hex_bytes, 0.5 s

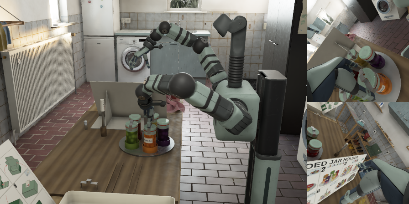R -73 379 1775, 0 100 0, -94 0 -34, 81, tips 13 -10 103, 18 89 104, 3 90 105, -11 90 102. L -15 558 1391, 2 100 -1, -11 -1 -99, 55, tips 12 6 104, 13 -85 105, 5 -37 62, -8 -34 55. Base. Camera 720, 0 31 95, 100 0 0

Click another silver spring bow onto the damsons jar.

8027FF7FF800800800000800800800800800800800800800800800800693A956438297FB44F51A800800800800800800800800800800800800800800800
